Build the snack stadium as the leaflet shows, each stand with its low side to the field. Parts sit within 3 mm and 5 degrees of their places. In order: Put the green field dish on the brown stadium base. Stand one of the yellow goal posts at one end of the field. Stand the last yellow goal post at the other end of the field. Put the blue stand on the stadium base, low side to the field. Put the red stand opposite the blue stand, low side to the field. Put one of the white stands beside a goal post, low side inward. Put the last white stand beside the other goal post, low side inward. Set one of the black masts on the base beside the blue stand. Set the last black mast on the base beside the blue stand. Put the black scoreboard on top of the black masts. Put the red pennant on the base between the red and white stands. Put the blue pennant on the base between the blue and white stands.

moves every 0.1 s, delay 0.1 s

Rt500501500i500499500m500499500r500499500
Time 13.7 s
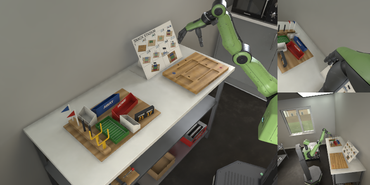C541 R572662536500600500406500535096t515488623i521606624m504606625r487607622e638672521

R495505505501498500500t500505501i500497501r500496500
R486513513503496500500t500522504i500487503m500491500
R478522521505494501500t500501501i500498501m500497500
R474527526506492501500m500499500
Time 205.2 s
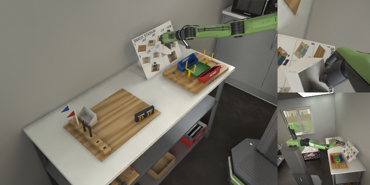C541 R546705615482563575402493482000t516543623i521555625m503553625r488548621e651668587

hold
hold
hold
hold
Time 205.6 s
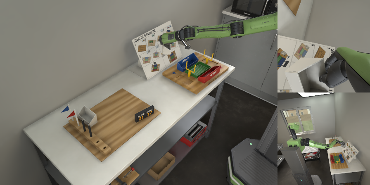C541 R546705614482563575402493482000t516543623i521555625m503553625r488548621e651668586

hold
R501504495501495502500t499533481 B500500500
R503508491503490503500
R507513486503486503500
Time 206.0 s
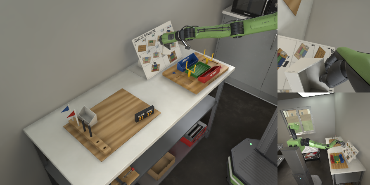C541 R545706613480562575402492480000t516543623i521555625m503553625r488548621e652669588

R509516482502484503500
R512521477501483502500
R514522474500482501500
R519524473499482499500
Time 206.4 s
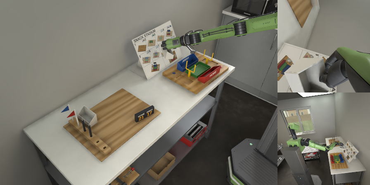C541 R548712606461559571410490458000t515543623i521555625m503553625r488548621e660670595

R523525472498483498500
R528525471496483497500
R531525471496484496500
R534525472495484495500
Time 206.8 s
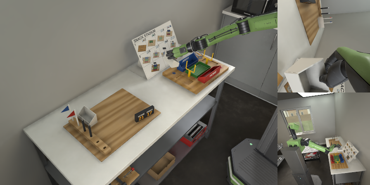C541 R556722594445562557423490437000t515543623i521555625m503553625r488548621e667669602

R535525474495485494500
R536522476495486493500
R534520479495488494500t499532482m502486492
R526520485496492496500
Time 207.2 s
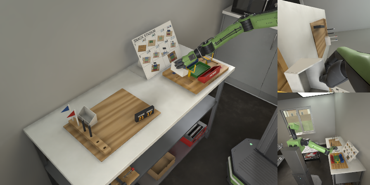C541 R570733582440569540438491422000t515543623i521555625m503553625r488548621e673667607

R516520492497496498500
R507513497498498499500
hold
hold
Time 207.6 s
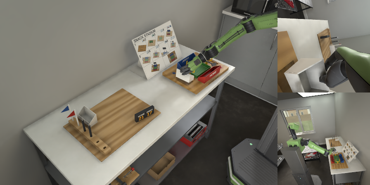C541 R578741577440573531444489418000t515543623i521554625m501553625r488548621e677670608

hold
R501492499500500499500t499532482m504486491
R501485499500500498500
R500484500501500498500
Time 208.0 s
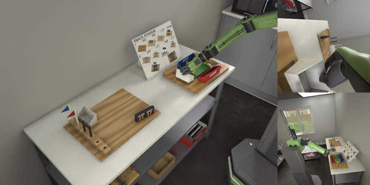C541 R578740577440574531444489418000t515543623i521554625m502553625r488548621e677669608

R500487500501500498500
R500492500
hold
R500499500
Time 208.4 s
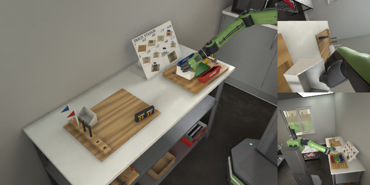C541 R578735578442575532444491418000t515543623i521554625m503553625r488548621e674661611

hold
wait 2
R502499485498497501500
R503498471496494503500
R504496464495493504500
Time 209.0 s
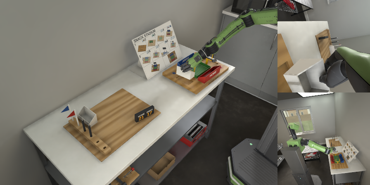C541 R578735576441575530446490417000t515542623i521554625m503553625r488548621e674662611

R504496466496493504500
R503497478497495503500
R501498492
R500499499
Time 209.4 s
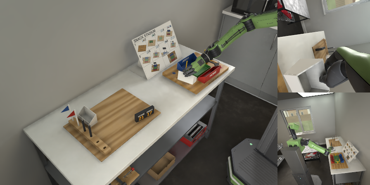C541 R579734562435573520454482413000t515542623i521554625m503553625r488548621e676668608

Rt498532482i498473485
B501500499
B505500489
B511500472
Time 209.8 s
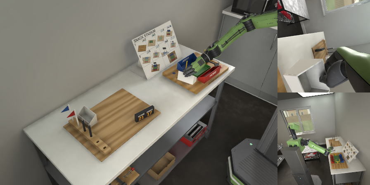C541 R579733562434573519454482413000t514542623i520554625m503553625r488548621e676668608

B517499457
R499501501 B518499454
B514500466
hold
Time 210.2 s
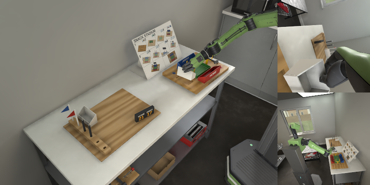C541 R579734576437573526446482418000t514542623i520554625m503553625r488548621e681668612

R502498499
hold
hold
R499500499
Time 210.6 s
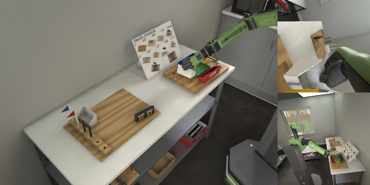C541 R580733580437573527444482419000t514542623i520554625m503553625r488548621e682668613

hold
hold
hold
R501504499499502500500
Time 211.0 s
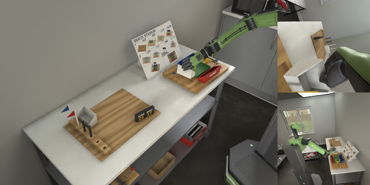C541 R579734579437573527444482419000t514542623i520554625m503553625r488548621e682668613

R500511498498504500500
R499515498498504501500
R499515498
R501510499
